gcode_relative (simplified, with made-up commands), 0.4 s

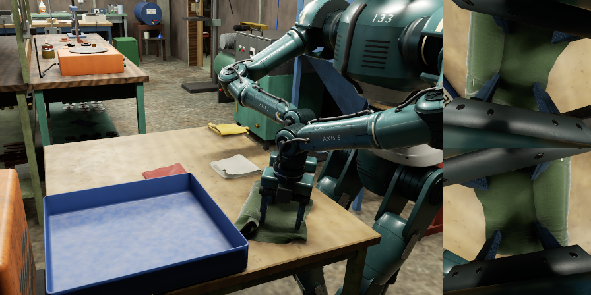R 331 34 17, 10 2 -99, 76 -64 7, 70. L 397 104 17, 1 -10 -99, -74 67 -7, 70. Base. Camera 891 757 518, -43 -83 -37, -89 45 2

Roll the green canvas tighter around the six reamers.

T1 G91 G1 X-0.3 Y1.2 Z0.8 A0.0 B0.0 C0.0 S71.4
T2 G91 G1 X0.0 Y0.9 Z-0.1 A0.0 B0.4 C0.4 S71.2
